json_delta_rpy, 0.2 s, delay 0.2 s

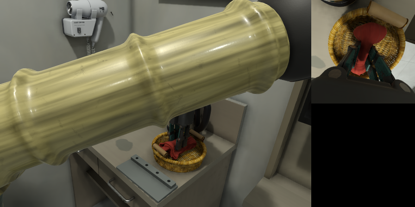R 724 -95 60, 0 0 -100, 3 -100 0, 24. Base. Camera 202 -564 528, 59 69 -42, 77 -63 5

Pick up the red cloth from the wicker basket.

{"arm": {"position": {"x": -13.1, "y": 12.8, "z": 20.2}, "rotation": {"roll": -0.1, "pitch": 0.3, "yaw": 0.7}, "grip": 0.14}}
